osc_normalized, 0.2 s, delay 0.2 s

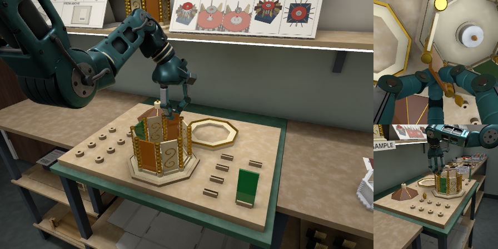R 448 -197 941, -5 -1 -100, -12 99 -1, 2, tips 0 -8 152, 11 6 153, -7 4 152. Base. Camera -156 -240 1242, 87 1 -49, 0 -100 -1

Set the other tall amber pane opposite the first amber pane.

[0.002, -0.001, -0.020, 0.000, 0.000, 0.000, 1.00, 0.000, 0.000, 0.000, 0.000, 0.000, 0.000, 0.000, 0.000, 0.000, 0.000, 0.000, 0.000]
